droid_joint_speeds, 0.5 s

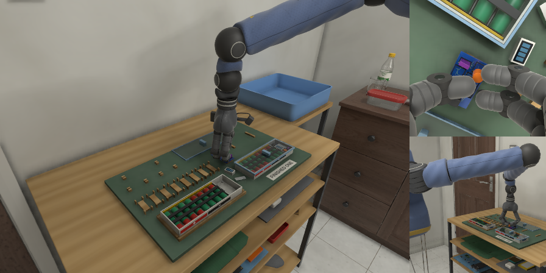R joints 106 39 -120 106 -68 7 40, 742 -239 40, -1 0 -100, -43 90 1, 2, tips 0 -14 159, 15 13 161, -15 9 159. Torso joints 638. Base. Camera 288 308 520, 61 -61 -50, -70 -71 1

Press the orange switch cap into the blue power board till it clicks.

[-0.02, 0.00, 0.00, 0.00, 0.01, -0.02, 0.00, 1.00, 0.000, 0.000, 0.000, 0.000, 0.000, 0.000, 0.000, 0.000, 0.000, 0.000, 0.000, 0.000, 0.000]
